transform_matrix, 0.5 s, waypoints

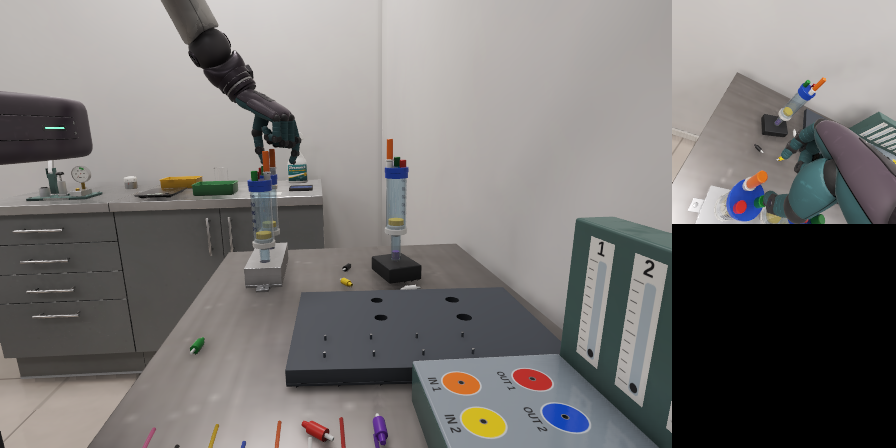R 325 435 239, -1 8 -100, 100 0 -1, 29, tips 16 17 124, 15 77 126, 6 44 74, -10 40 66, -21 39 60. Base. Camera 594 -337 290, -19 95 -23, 98 19 -3
matrix: -0.001 1.000 -0.010 0.325 0.997 0.001 0.079 0.435 0.079 -0.010 -0.997 0.239; gripper: 0.029; thumb: 0.016 0.017 0.124; index: 0.015 0.077 0.126; middle: 0.006 0.044 0.074; ring: -0.010 0.040 0.066; little: -0.021 0.039 0.060
base: 0.000 0.000 0.000

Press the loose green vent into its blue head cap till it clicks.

matrix: -0.182 0.983 0.029 0.303 0.983 0.181 0.037 0.436 0.031 0.035 -0.999 0.246; gripper: 0.016; thumb: 0.015 0.024 0.124; index: 0.015 0.067 0.125; middle: 0.006 0.043 0.074
